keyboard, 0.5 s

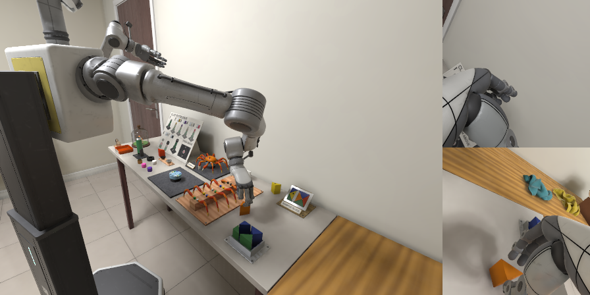R 106 509 747, 0 100 0, 31 0 -95, 32, tips 15 27 134, 26 75 136, 6 75 136, -11 43 71. L -323 -63 1222, 96 29 -3, 6 -31 -95, 104, tips 9 10 133, 25 -112 135, 6 -113 135, -11 -113 131. Base. Camera 570, 1 35 94, 100 -2 0

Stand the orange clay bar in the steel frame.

R> f11 x13 thumb 1 6 1 index -1 -9 0 middle -1 -9 0
